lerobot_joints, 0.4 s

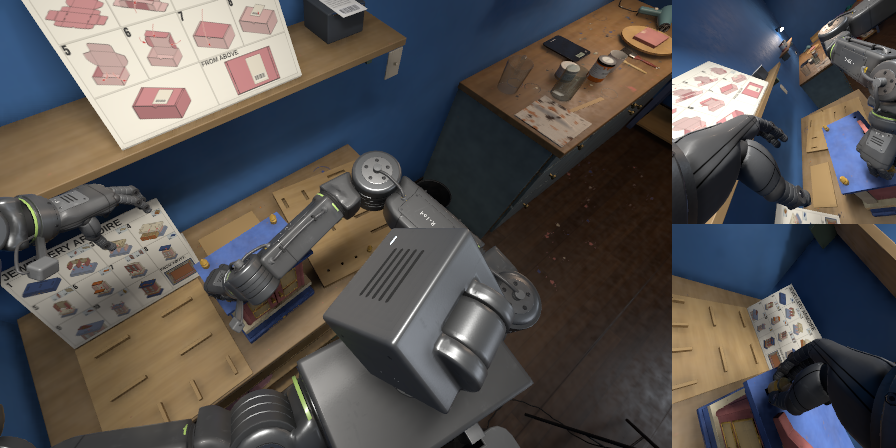R joints 97 -8 -97 102 57 -71 74, 373 215 342, 5 -4 -100, 72 69 1, 11, tips 13 26 105, 20 49 105, 6 49 105, -9 36 47, -19 35 43. L joints 127 75 -94 99 127 -77 -25, 452 301 590, 10 -15 -98, -55 82 -18, 66, tips 13 0 105, 20 -78 106, 5 -79 105, -8 -33 55, -18 -33 50. Torso joints 914. Base. Camera 46 138 1069, 46 -27 -85, -46 -89 4
{"right_j1.pos": 96.5, "right_j2.pos": -8.2, "right_j3.pos": -97.4, "right_j4.pos": 102.0, "right_j5.pos": 56.7, "right_j6.pos": -70.6, "right_j7.pos": 74.1, "right_grip.pos": 13, "right_thumb_x.pos": 13.0, "right_thumb_y.pos": 25.8, "right_thumb_z.pos": 104.5, "right_index_x.pos": 20.3, "right_index_y.pos": 49.3, "right_index_z.pos": 104.9, "right_middle_x.pos": 6.1, "right_middle_y.pos": 48.9, "right_middle_z.pos": 105.2, "right_ring_x.pos": -8.8, "right_ring_y.pos": 35.7, "right_ring_z.pos": 47.4, "right_little_x.pos": -18.7, "right_little_y.pos": 35.0, "right_little_z.pos": 43.1, "left_j1.pos": 127.1, "left_j2.pos": 75.3, "left_j3.pos": -93.7, "left_j4.pos": 99.1, "left_j5.pos": 126.6, "left_j6.pos": -77.5, "left_j7.pos": -25.2, "left_grip.pos": 82, "left_thumb_x.pos": 13.0, "left_thumb_y.pos": 0.1, "left_thumb_z.pos": 104.7, "left_index_x.pos": 20.1, "left_index_y.pos": -78.2, "left_index_z.pos": 105.6, "left_middle_x.pos": 5.2, "left_middle_y.pos": -78.5, "left_middle_z.pos": 105.1, "left_ring_x.pos": -8.3, "left_ring_y.pos": -33.3, "left_ring_z.pos": 55.2, "left_little_x.pos": -17.5, "left_little_y.pos": -32.5, "left_little_z.pos": 50.3, "t1.pos": 913.7, "forward.pos": 0.0, "left.pos": 0.0, "turn_left.pos": 0.0}

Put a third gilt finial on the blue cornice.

{"right_j1.pos": 94.0, "right_j2.pos": -8.3, "right_j3.pos": -97.1, "right_j4.pos": 101.7, "right_j5.pos": 54.5, "right_j6.pos": -71.6, "right_j7.pos": 73.5, "right_grip.pos": 0, "right_thumb_x.pos": 13.7, "right_thumb_y.pos": 40.9, "right_thumb_z.pos": 99.5, "right_index_x.pos": 18.9, "right_index_y.pos": 43.3, "right_index_z.pos": 102.8, "right_middle_x.pos": 5.0, "right_middle_y.pos": 38.9, "right_middle_z.pos": 100.2, "right_ring_x.pos": -9.0, "right_ring_y.pos": 35.8, "right_ring_z.pos": 47.2, "right_little_x.pos": -18.4, "right_little_y.pos": 35.0, "right_little_z.pos": 43.2, "left_j1.pos": 127.1, "left_j2.pos": 75.2, "left_j3.pos": -93.6, "left_j4.pos": 99.0, "left_j5.pos": 126.6, "left_j6.pos": -77.5, "left_j7.pos": -25.2, "left_grip.pos": 82, "left_thumb_x.pos": 13.1, "left_thumb_y.pos": -0.1, "left_thumb_z.pos": 105.1, "left_index_x.pos": 20.0, "left_index_y.pos": -78.4, "left_index_z.pos": 105.5, "left_middle_x.pos": 5.2, "left_middle_y.pos": -78.7, "left_middle_z.pos": 105.1, "left_ring_x.pos": -8.3, "left_ring_y.pos": -33.4, "left_ring_z.pos": 55.1, "left_little_x.pos": -17.2, "left_little_y.pos": -32.5, "left_little_z.pos": 50.5, "t1.pos": 913.0, "forward.pos": 0.0, "left.pos": 0.2, "turn_left.pos": 0.0}
